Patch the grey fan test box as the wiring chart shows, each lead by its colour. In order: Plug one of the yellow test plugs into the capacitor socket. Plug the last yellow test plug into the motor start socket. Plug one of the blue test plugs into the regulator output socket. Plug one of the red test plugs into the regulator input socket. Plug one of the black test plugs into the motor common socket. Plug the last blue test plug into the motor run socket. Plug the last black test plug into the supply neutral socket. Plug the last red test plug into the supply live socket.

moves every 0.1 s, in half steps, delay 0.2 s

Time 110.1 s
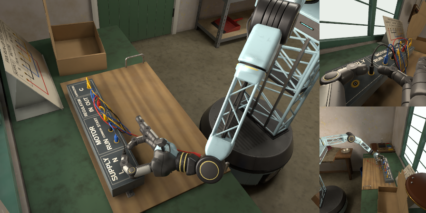C546 R486691385406521528528496596023t500476658i530621660m500522660r470624658e589595437

R522466499492480486500i500503497e486392519
R521470504487474480500
R521478508483470475500
R521486511480466471500
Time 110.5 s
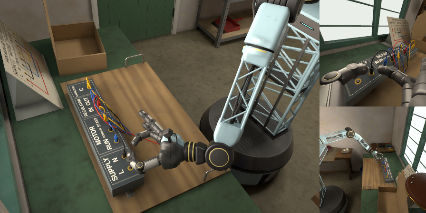C546 R490685384405527517517498598022t500476658i530625657m500522660r470625657e588581438

R526488511477466465500
R529490513476468459500
R534492517475472456500
R539498517475476454500
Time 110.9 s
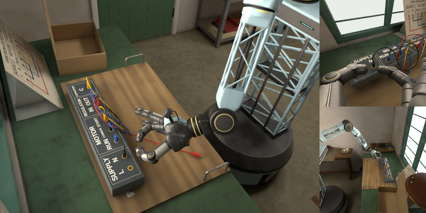C546 R497682385415550485492515599022t500476658i530625656m500522660r470625657e581550453

R543500517475480449500
R548502518476482448500
R552504518480486445500
R554508519483490445500
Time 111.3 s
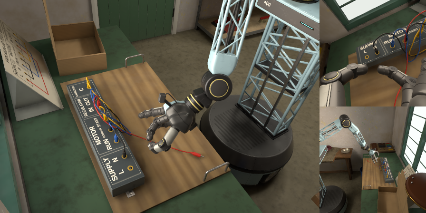C546 R505682387436568466487534593022t500476658i530625656m500522660r470625657e573539467

R557510519486494442500
R558516520492498441500
R558516517497500444500
R558518513502500447500e552484443
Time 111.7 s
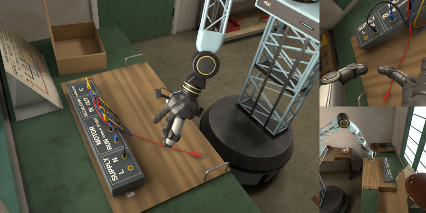C546 R520685392472584454501548588022t500476658i530625656m500522660r470625657e564532485

R553520514510502450500e561498420
R550522514518502452500e561512413
R549526512526502458500e554530413
R546530510534500460500e549552410
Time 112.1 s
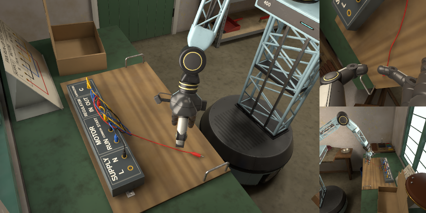C546 R532688395500591458518542589022t500476658i530625656m500522660r470625657e572530476

R540534508542496467500e549568406
R531536503548492476500e549582406
R522532499542490486500e542580420
R511526497530492493500e529564445
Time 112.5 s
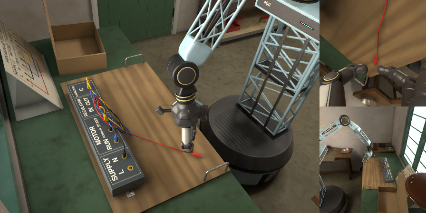C546 R542695398525595482525512596022t500476658i530625656m500522660r470625657e582539459

R506516499518494497500
hold
hold
hold
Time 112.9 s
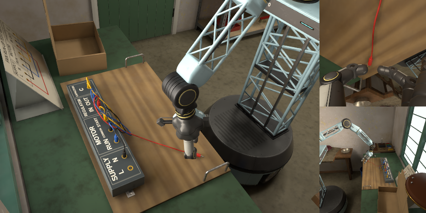C546 R544700399531595502520491598022t500476658i530625656m500522660r470625657e588552446

R503510499500508500500
R506522499500516500500
R507532500500520500500
R507534500500520500500
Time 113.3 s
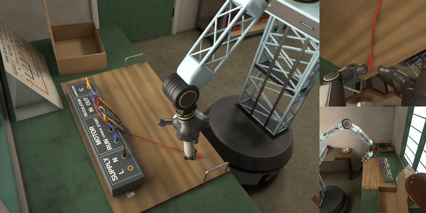C546 R545701398531595501523491597022t500476658i530625656m500522660r470625657e588552446

R504530500500514500500
R501524498
R500516500
R500512500
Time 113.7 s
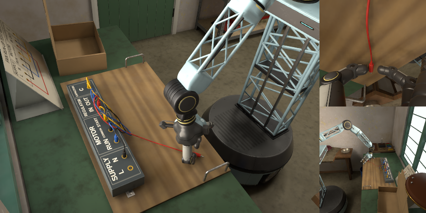C546 R546708398531595498535491593022t500476658i530625656m500522660r470625657e587556445

hold
hold
R501504503t500499501
hold
Rt500500501m500498500
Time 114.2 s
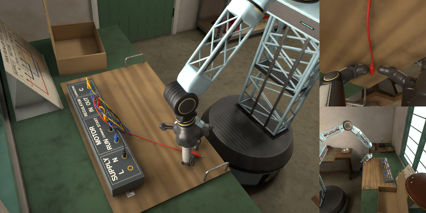C546 R546709398530595497535492593022t500477657i530625656m500522660r470625657e587557445

Rt500504501m500495500
Rm500495500
Rm500495500
Rt500503501m500495500
Rt500503501m500495500
Rt500503500m500495500
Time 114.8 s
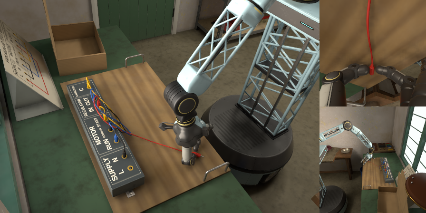C546 R546709398530595497535492593013t500480657i530625656m500516660r470625657e587557445

Rt500504500m500495500
Rt500500499i500499501m500498499r500499501
Rt500501499i500495504m500496497r500496503
Ri500493506r500494505
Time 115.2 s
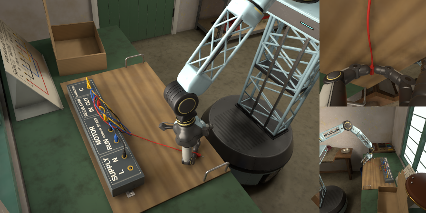C546 R546709398530595497535492593007t500483658i530625656m500512661r470625657e587557445

Rt500503499i500493506m500495497r500493506
Ri500492506m500495498r500492506
Ri500492506r500492506
hold
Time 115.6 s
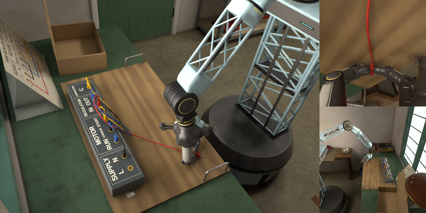C546 R546709398530595497535491593006t500482657i530618662m500512660r470619662e587557445

Ri500494504r500496503
R500496500i500498502r500499500
R500486500i500499500r500502498
R500476500i500501499r500504497
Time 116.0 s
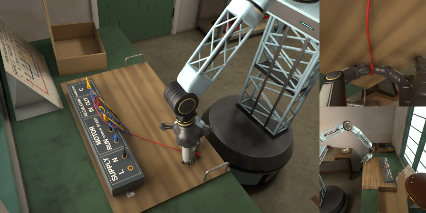C546 R546709398530595498535491593006t500482657i530614666m500512660r470611668e587557445

R502470501499500502500m500494497
R499470502493500507500t500504499i500499500r500500501
R497470501487502513500i500496503m500493496r500496503
R496466500480504525500t500505498i500494504m500492496
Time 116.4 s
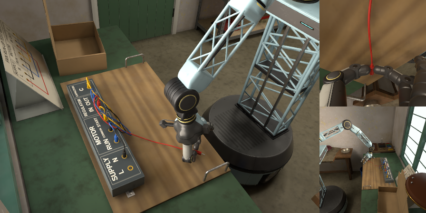C546 R546705398530595498535491593006t500482657i530614665m500511660r470614665e588554446

R492458497472504537500i500495504m500491495r500498501e527408533
R489456498470502540500t500506497i500496503m500490495r500497501e515412544
R484462499474502538500r500497502e488428558
R478466498477500537500t500507496i500499500m500489494e464444569
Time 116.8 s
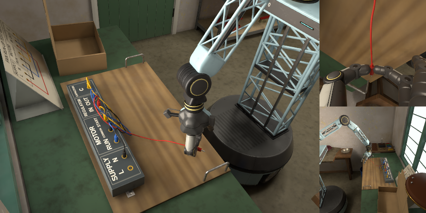C546 R544697397509598480536515592005t500483658i530608669m500511660r470611668e592534454

R475466494482496536500t500508496i500501499m500488493e451460571
R475468491487496537500m500487493e440476574
R467466484487496539500t500509495m500486492e446488565
R450458478490492546500e472494537
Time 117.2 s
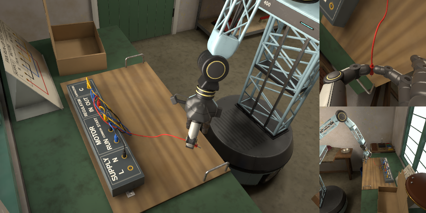C546 R540690396487593467529536589005t500483658i530607670m500511660r470608670e586526464

R435450469496490552500e503498499
R423454464507494554500t500510495i500499501m500484491r500499500e526508466
R418462461516498554500e542520439
R417470463524502552500t500511494i500497501m500482490r500498501e544536429
